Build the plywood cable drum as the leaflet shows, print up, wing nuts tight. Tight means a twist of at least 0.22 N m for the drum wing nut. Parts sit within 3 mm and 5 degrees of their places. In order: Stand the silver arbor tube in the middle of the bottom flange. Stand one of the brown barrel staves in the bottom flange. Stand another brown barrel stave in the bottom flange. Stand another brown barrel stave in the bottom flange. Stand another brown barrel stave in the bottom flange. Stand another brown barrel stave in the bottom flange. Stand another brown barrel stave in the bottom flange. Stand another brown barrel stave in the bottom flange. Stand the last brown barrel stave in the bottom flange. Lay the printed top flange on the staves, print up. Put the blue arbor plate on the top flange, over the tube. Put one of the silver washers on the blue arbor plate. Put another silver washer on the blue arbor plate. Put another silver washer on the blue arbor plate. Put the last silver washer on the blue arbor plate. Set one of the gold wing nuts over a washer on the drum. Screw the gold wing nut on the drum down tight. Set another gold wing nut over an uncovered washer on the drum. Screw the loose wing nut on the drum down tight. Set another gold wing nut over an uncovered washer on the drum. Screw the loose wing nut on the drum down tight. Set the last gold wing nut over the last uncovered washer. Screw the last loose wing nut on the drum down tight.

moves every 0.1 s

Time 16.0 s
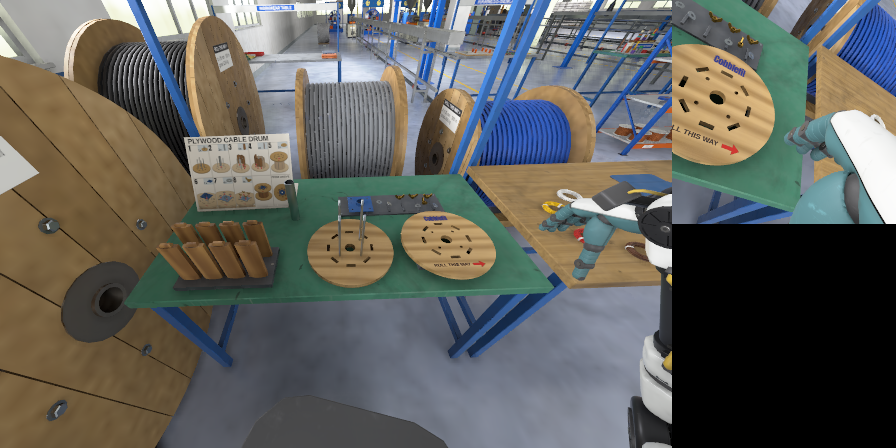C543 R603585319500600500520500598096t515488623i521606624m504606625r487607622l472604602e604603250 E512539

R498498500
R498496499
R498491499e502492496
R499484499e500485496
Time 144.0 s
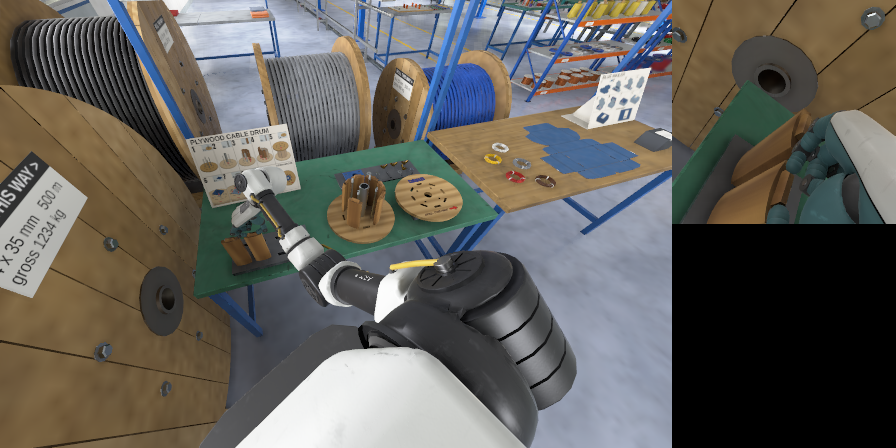C551 R429654358500600500404500471016t517525606i517568607m506544574r490540566l478539560e493617303 E459551

Rt500498500i500496501
Rt500500499i500498499
Rt500507497i501493497m500500498r500500498l501501498
Rt501514495i502489495m500500497r500500497
Rt501515495i502488494m500500497l501501497
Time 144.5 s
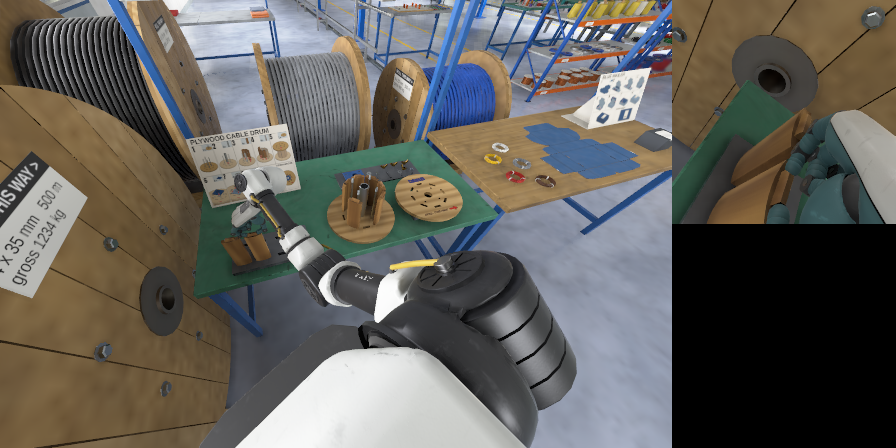C551 R429654358500600500404500471015t517525606i517566607m506544572r490540564l479540558e493617303 E459551

Rt502516495i503485494m500500497r500500497
Rm500500497r500500497l500500498
Ri503485493m500500497l500500498
Rt501516493m500500497r500500497l500500498
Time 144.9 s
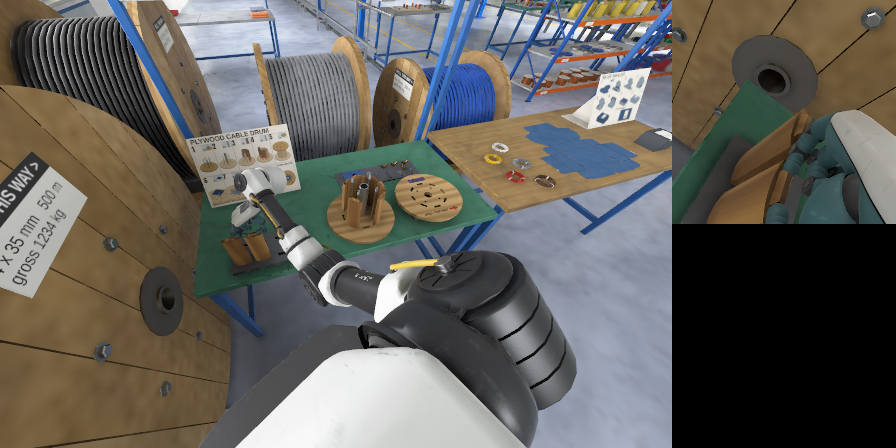C551 R429653358500600500404500471014t518526607i519566608m506544569r490540561l479540555e493617303 E459551

hold
Rm500500497r500501497l500501498
R500498498
R500495498m500500497r500501498l500501498
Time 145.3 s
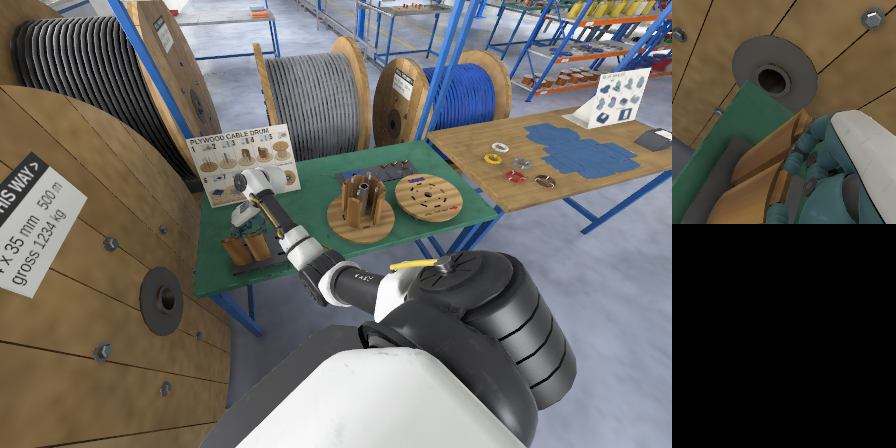C551 R429653358500600500404500471014t518526607i519566608m506544565r490541558l478541553e493617303 E459551

R500490499
R500485499
R500485499m500501499r500501499l500501499
R500489499
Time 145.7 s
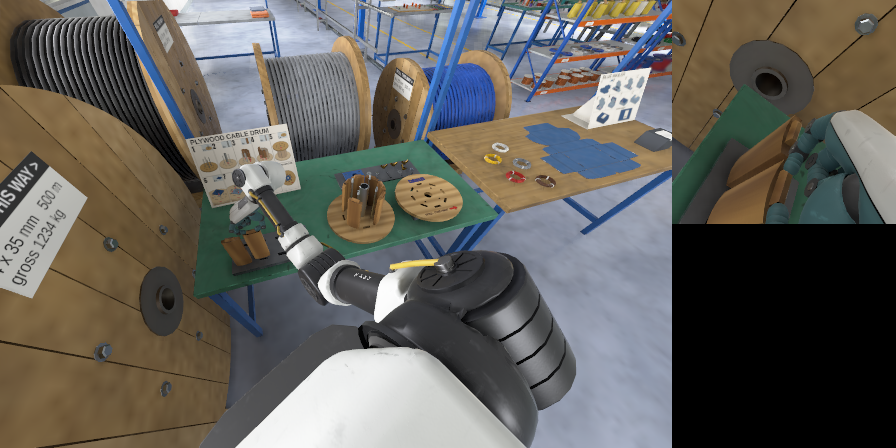C551 R429649358500600500404500471014t518526607i519566608m506544563r490542557l478542551e493617303 E459551

R504492501500502500500
R510493505500506500500
R520495512500512500500
R530495520500519500500
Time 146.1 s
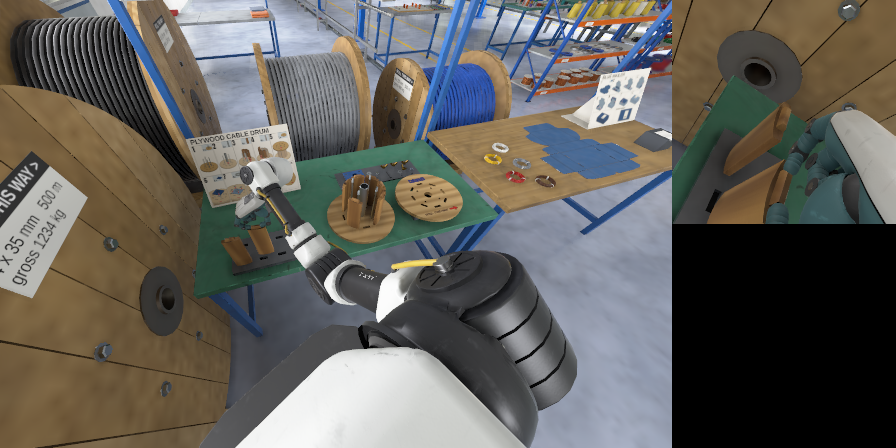C551 R435647362500600500401500483015t518526607i519566608m506545563r490542556l478542551e497618304 E459551

R540497526500525500500
R546498530499529500500
R549499532499531500500
R550499533499532500500
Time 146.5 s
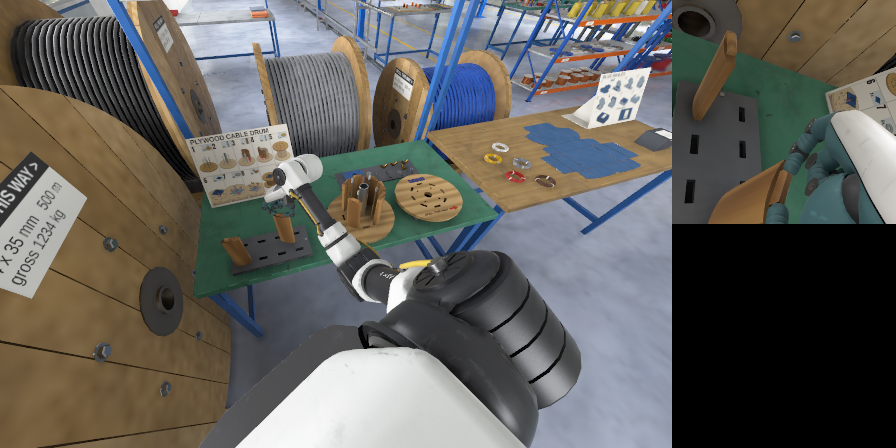C551 R454647375500600498403500525015t518526607i519566608m506545563r490542556l478542551e514622307 E459551

R550499533500532499500
R550499534500533499500
R549499533500533500500
R550499533500533500500
